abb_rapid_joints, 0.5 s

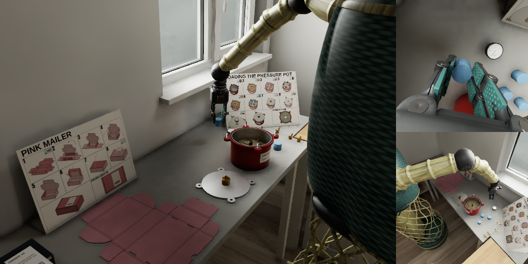R joints 104 10 22 69 -39 -41 52, 907 -167 135, 3 -1 -100, -43 -90 -1, 33. Torso joints 838. Base. Camera -343 757 810, 76 -49 -44, -54 -84 0
MoveAbsJ [104.3,9.6,22.3,69.2,-38.6,-41.2,52.3], vmax, fine, tool0;
g_MoveTo 33.3;
Set_torso [837.7];
Set_base [0.0,0.0,0.0];

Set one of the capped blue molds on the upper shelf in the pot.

MoveAbsJ [117.8,10.6,15.1,94.2,-42.9,-28.9,62.1], vmax, fine, tool0;
g_MoveTo 29.9;
